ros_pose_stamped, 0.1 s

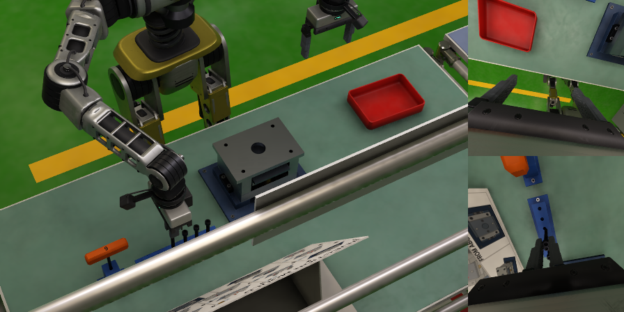R 559 -333 1040, 0 0 -100, -100 10 0, 12. L 370 221 1134, 0 0 -100, -11 -99 0, 110. Base. Camera 1295 -699 2374, -49 35 -80, 56 83 2
right_pose: {position: {x: 0.5587, y: -0.3329, z: 1.0401}, orientation: {x: 0.671, y: -0.741, z: 0.002, w: 0.002}}
right_gripper: {position: 0.0121}
left_pose: {position: {x: 0.3700, y: 0.2210, z: 1.1335}, orientation: {x: 0.998, y: -0.057, z: 0.001, w: 0.001}}
left_gripper: {position: 0.1100}
base: {forward: 0.0000, left: 0.0000, turn_left: 0.000}

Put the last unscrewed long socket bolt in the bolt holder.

right_pose: {position: {x: 0.5626, y: -0.3325, z: 1.0361}, orientation: {x: 0.671, y: -0.741, z: 0.002, w: 0.001}}
right_gripper: {position: 0.0000}
left_pose: {position: {x: 0.3697, y: 0.2212, z: 1.1336}, orientation: {x: 0.998, y: -0.057, z: 0.001, w: 0.001}}
